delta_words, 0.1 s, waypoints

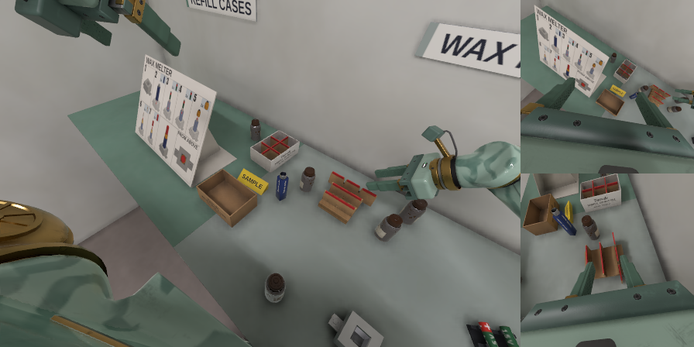R 292 390 349, -55 68 49, 67 0 75, 46. L -177 83 341, 21 70 68, 95 2 -32, 110. Base. Camera 1363, 0 73 69, 100 0 0

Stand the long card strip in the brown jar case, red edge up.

R right 5 down 14 away 17 cw 1 L right 0 B500500501
